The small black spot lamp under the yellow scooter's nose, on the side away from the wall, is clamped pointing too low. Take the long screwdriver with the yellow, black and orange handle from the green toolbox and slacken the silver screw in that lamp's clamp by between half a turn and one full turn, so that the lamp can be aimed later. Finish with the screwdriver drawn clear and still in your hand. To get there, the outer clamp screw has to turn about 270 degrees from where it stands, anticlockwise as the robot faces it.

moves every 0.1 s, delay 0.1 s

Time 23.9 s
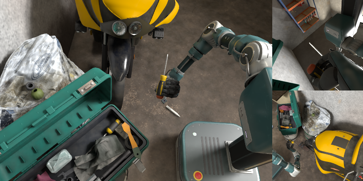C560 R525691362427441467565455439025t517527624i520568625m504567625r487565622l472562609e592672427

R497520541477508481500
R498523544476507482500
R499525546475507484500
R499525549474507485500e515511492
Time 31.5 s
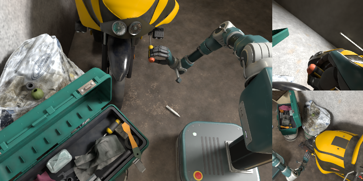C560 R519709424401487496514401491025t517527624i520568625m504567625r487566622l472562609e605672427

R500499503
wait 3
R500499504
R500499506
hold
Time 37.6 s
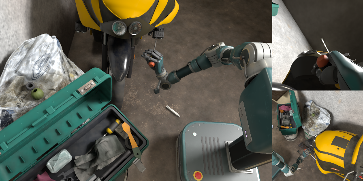C560 R509705424417464543535407488000t517557616i525547622m505547622r488550620l473550608e598690412

R500499500r500499500
Rl501498499
Ri495490495r500499500
R501499501t505513492r500499500
Ri494490495r500499500l500499500
Rr501498500
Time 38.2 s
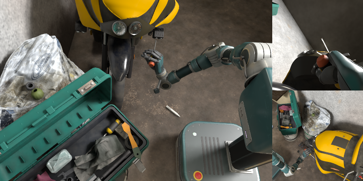C560 R509705424417464543534407488000t517558616i525546622m505547622r488548620l474549608e598690412

Rl501499500
Ri494489494
Rl501498499
R500499499500499499500
R499499498500498499500t507512493i497489495e503500499
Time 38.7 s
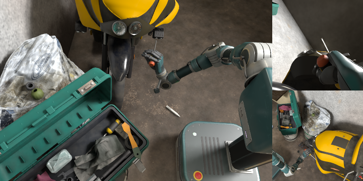C560 R509705424417464543534407488000t515558616i522548622m505547622r489546620l474548608e598690412

R499499498501495498500l501500500e505500500
R499499497502493497500t508513493
R499499499502492496500l499500500
R499499499502492496500l499500500
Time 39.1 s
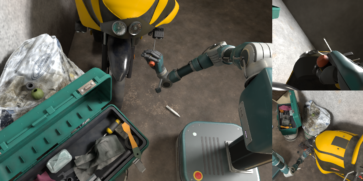C560 R508705423413467535531406489000t515558616i522548623m505547622r489546620l474549608e600689413

R499499502502492496500t509513492i497487494m500496498
R499499504502493497500l500499500
R499499506502495497500
R499499506501497498500i496487493
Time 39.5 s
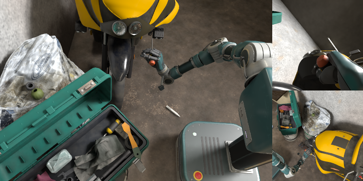C560 R507705424408470527528405490000t516558616i524547623m504546622r489546620l474549608e601686416

R500499505i495486493l501498499
R500499504500499500500t509513492i497487493
R500498504t511513492i498488494
R500499504l500499500
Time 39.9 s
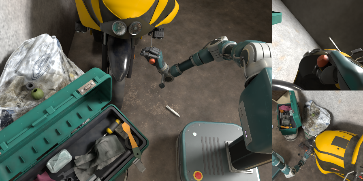C560 R507705426407471524527404490000t514558616i521548623m504545621r489546620l474548608e600685417

R501499504l499500500
R501499504
R501499504l500499500
R500499504
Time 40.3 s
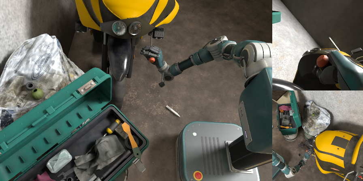C560 R507705429407471524527404490000t515558616i522547623m504545621r489546620l473548608e600685417

Rt511513492
R500499501i498488494
R501499499t512513492l500498499
hold
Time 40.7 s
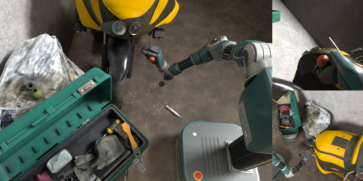C560 R507705429407471524527404490000t514558616i520547622m504545621r489546620l473548608e600685417

Rt514514491i499492497m501499501r500499500
Ri500495499l500499500
hold
Rt514516490
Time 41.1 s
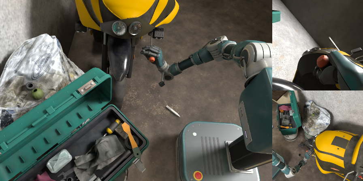C560 R507705429408471525527404490000t514557616i520544621m505542619r489546620l472547608e600685417

hold
R500499498i499495498l500499500
R500499496
R501499493
R501499492501499500500
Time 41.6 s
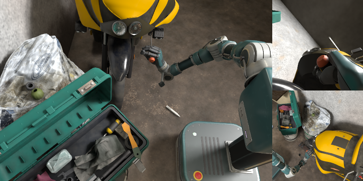C560 R507705428407471524527404490000t515557616i521544621m505542619r489545620l472548609e600685417

R501500493
R500500494502498500500
R500500496503497500500
R500499499503497500500
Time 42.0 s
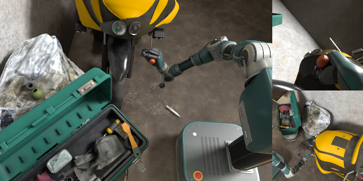C560 R507705425407470521528405488000t515558616i521544621m505542619r489545620l472548609e600685417

R500499501502497500500
hold
hold
hold
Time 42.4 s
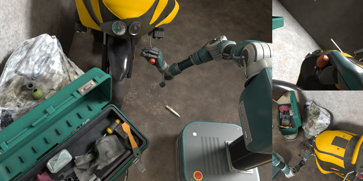C560 R507705426406470518528405488000t515558616i521544621m505542619r489545620l473547608e599685417

Rt514516490i499496499l501498499
hold
R501499499
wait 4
R501499500500501499500
hold
R501499502
R500499502
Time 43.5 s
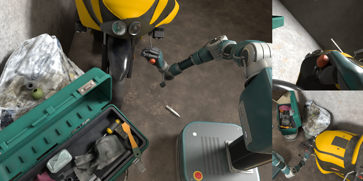C560 R507705426406471519527405487000t515558616i521544621m505542619r489545620l473547608e600685417

R500499503
R500499502
R500499503
R500498502t514517489i499497500l499498499
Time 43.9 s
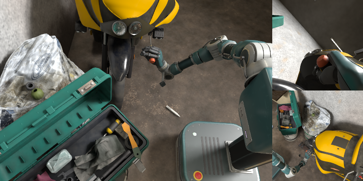C560 R507705427406471519527405487000t515557616i521544621m505541619r489545620l473547608e600685417

R500498502
R501499499
hold
hold
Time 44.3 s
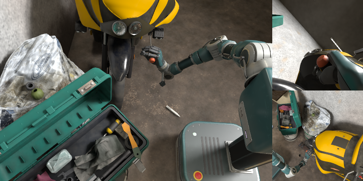C560 R507705427406471519527405488000t515558616i521544621m505541619r489545620l473547608e599685417

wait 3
R500499500
R500498503
R500499507
R501498509
hold
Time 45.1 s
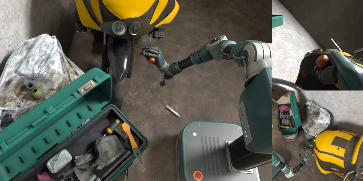C560 R506705428406471519527405488000t515558616i521544621m505541619r489545620l473547608e599685417

hold
R501499507501500499500t504513492i498492496l500501501
R501501507501499492500
R500502507501499485500
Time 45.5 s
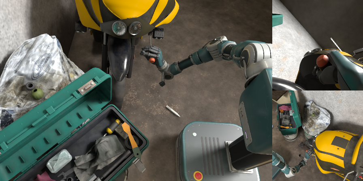C560 R507706428406472521526404488000t516558616i523545622m505541619r489545620l473548609e600684418

R500503506502498480500
R500503505502498481500i495491496r500499499
R500502504502498487500
Ri497489495
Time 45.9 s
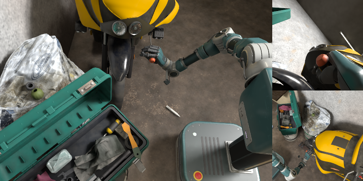C560 R506708429402495521502401487000t515558616i521547623m505540618r489545619l474549609e607675425

R500499503t507514492i500490495r500501500
Rt508515491i500493497l499500500
Rl498500500
R500500504500499495500t508516490
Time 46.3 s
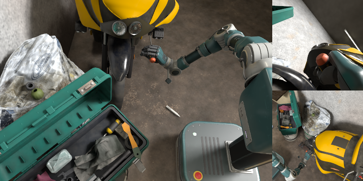C560 R506709429402497521500401487000t512557617i519544621m505538617r489545619l472549609e607674425

R500502504501499487500
R501503505501499481500l499500500
R502504505501498478500
R502505505501498478500l502500500
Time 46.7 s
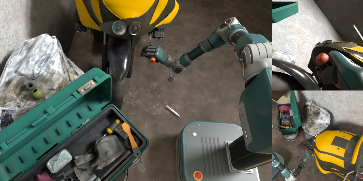C560 R506711429403514521483402487000t512557617i519544621m505538617r489546619l471549609e609668428

R502505504501498478500t508517490
R502504504501498478500i501494498
R503504504501498477500
R503504504501499477500
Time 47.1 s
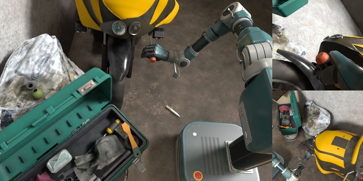C560 R508715430413544521453413486000t515558616i523546623m505540619r489546619l473549609e608649436

R503504504501499477500t505514491i497492496l500499500
R503502504501498482500
R502501504501498489500
hold
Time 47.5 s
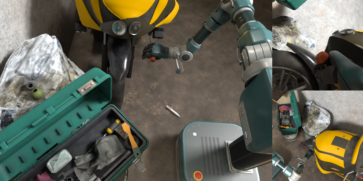C560 R509717430424562521435426485000t515558616i522547623m505540619r489546619l473548609e604636439

hold
hold
Ri498490495l499500500
R500499505
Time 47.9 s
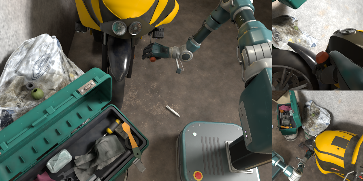C560 R509717430425562521434426485000t516559616i523546622m505540619r489546619l473548609e604636439

R501499506500498494500i497492496
R502501506501498486500t503513492i495495497
R503502506501498480500
R505503503501498477500i496490496l501500500
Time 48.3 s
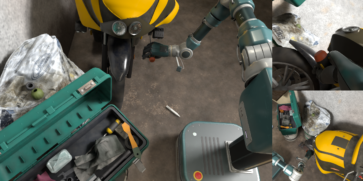C560 R510718432434572522425436484000t515559616i522548622m505540619r489546619l472548609e600629439

R506502504500499477500i497489495
R506502505500499477500
R505501505501499477500
R506501505501499477500
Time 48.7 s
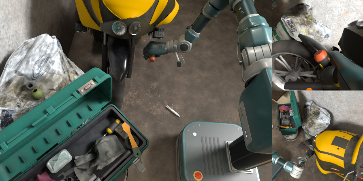C560 R514720432458588523409462483000t513559616i519545621m505538617r489546619l473548609e594615438

R506500505500499477500
R506500505500499478500
R505500504500499477500t508514491l498500500
R505500504500499477500
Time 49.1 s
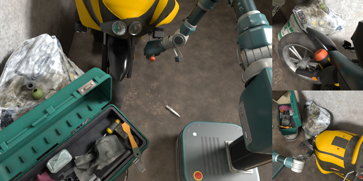C560 R517721433482595524402486483000t513558616i519545621m505538617r489546619l473548609e587606436

R504499504499499481500
Ri500493497l501500500
R501498502499499496500
hold
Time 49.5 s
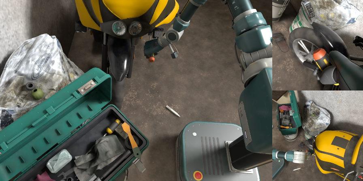C560 R519721434501597524402505483000t513558616i520545621m505538617r489546619l472549609e574597430

Rt508515491l499500500
R500499502500499498500l498500500
R502499502500499492500l497500500
R503499502500499486500t507515491l502499499
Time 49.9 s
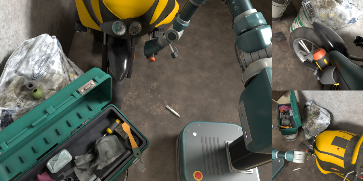C560 R520721434504597525402509483000t513558616i520545621m505538617r489546619l471549609e571595428

R502498502500499487500
hold
R501499502499500498500
R500499502
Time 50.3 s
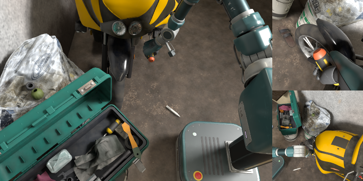C560 R521721434515596525403519483000t513558616i520545621m505538617r489546619l473548608e565592424

hold
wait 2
Re502502502
R500499503500499498500
R502498503500499492500
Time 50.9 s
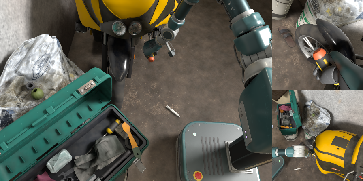C560 R521721434515596525403519483000t513558616i520545621m505538617r489546619l473548608e564592424

R503498502500499487500
R502498502500499489500
Ri500494498
hold
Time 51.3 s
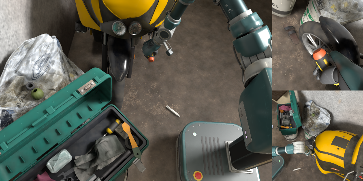C560 R522720434526593526406531483000t513558616i520545621m505538617r489546619l473548608e558590420

hold
hold
R498499501499500503500
R496499500499500511500
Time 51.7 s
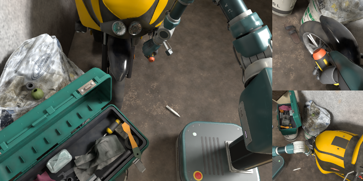C560 R522720434526593526406530483000t514559616i521545622m505539618r489546619l473548608e558590420

R495500500499499518500
R495500499499499521500
R494500500499499521500
R493499500499500521500i499494498l498501500
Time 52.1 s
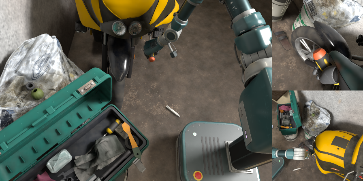C560 R519721434502597525402507483000t514559616i521545622m505539618r489546619l473548608e569594427

R494499499499500521500l500500501
R493498499500499521500
R493498499500499521500
R493498499499499522500i498492496l499500499
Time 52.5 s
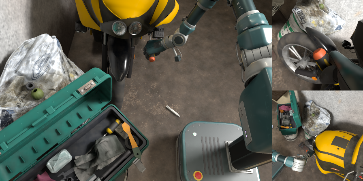C560 R516720434475594524404479483000t515559616i522547623m505539618r489546619l472548610e585605435

R494497499499499522500
R495496499499499521500
R495496500500499521500l501500500
R495496500500499521500
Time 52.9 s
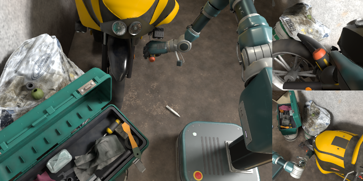C560 R512719433448583522414451484000t514559615i521546622m505539618r489546619l471548608e595618439

R495496500500499521500
R496494500500500521500
R496494500500500521500
R496494500500500521500
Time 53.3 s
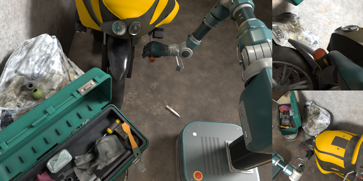C560 R509717433424561522435425485000t514559615i521546622m505539618r489546619l472548609e604636439

R497494500500499521500
R497494500500499521500
R497493500500500521500
R498493500500500521500
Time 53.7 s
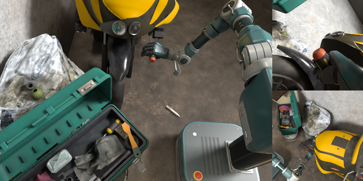C560 R507714433410537522460410486000t514559615i521546622m505539618r489546619l472548609e609653435

R499493500501500520500
R499494500501500520500
R499493500500500521500
R499493500500499521500
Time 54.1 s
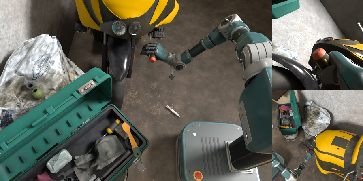C560 R506710433403509522487402487000t514559615i521546622m505539618r489546619l472548609e609669428

R500494500500499516500l498500500
R500497500500500509500
Rl501500500
hold
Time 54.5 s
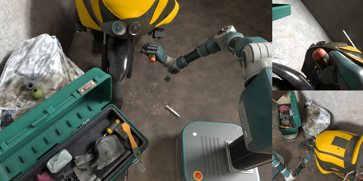C560 R506708433403494522503401487000t514559615i521546622m505539618r489546619l471548609e606676424

hold
R500499501l498500500
R500499502
R500500502501499495500l501499500
R501502502501499487500
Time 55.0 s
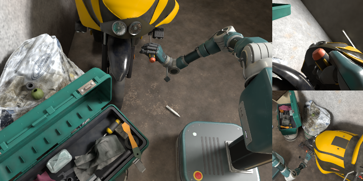C560 R506708433403495522503401487000t514559615i521546622m505539618r489546619l471549609e606676424

R501503502501500481500
R501504502501500479500l498501500
R501504502501499479500
R502505501501499478500i499492497l501500500
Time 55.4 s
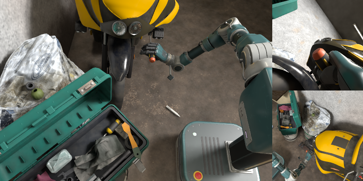C560 R506711433404518523478403487000t514559615i521546622m505539618r489546619l471548609e610663431

R503504502501499478500
R503504502501499478500
R502503501501499482500
hold
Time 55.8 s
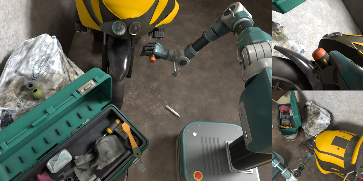C560 R508714433412541523455412486000t515560615i523548623m505540619r489546619l472548609e609651435

Rt505513492
hold
hold
R500497501501499502500
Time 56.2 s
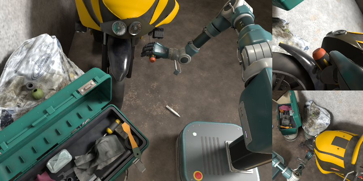C560 R508715433416548523448416486000t515560615i523548623m505540619r489546619l472548609e608647437

R499496501500499509500
R498494501500499515500
R498494501500499518500
R498493501500499518500
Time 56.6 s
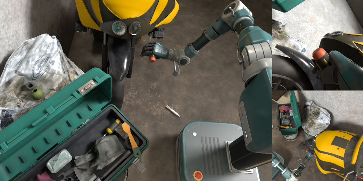C560 R507714433411539523457411486000t516560615i523548623m505540619r489546619l472548609e610653435

R498494501500499518500
R499493501500499518500t505512493l498500500
R499493501500499519500i497490495l501500500
R500493501501499519500
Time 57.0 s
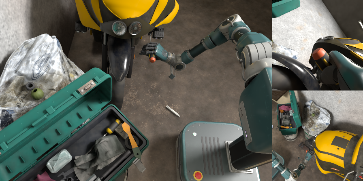C560 R506711433404516523481403487000t515560615i523548623m505540619r489546619l472548609e611667429

R500493501501499519500
R500493501500499518500i497492496l497500500
R500493501500499519500
R500494501500499515500
